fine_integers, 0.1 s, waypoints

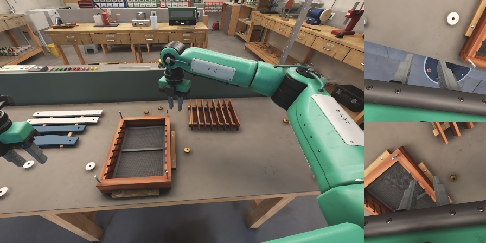R 641 -74 165, 1 0 -100, -54 -84 0, 28. L 447 361 178, 0 -1 -100, 0 -100 1, 45. Base. Head -10 42. Camera 138 -13 542, 73 -13 -67, -17 -98 0
64115,-7411,16462,30157,-8793,164,2802,44683,36057,17827,31325,-11,-5,4500,0,0,0,-1744,7340

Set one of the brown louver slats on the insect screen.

66516,-14536,18062,31195,-3043,162,2802,44635,36010,17879,31424,7,-16,4500,-4,9,-1,-1633,7340
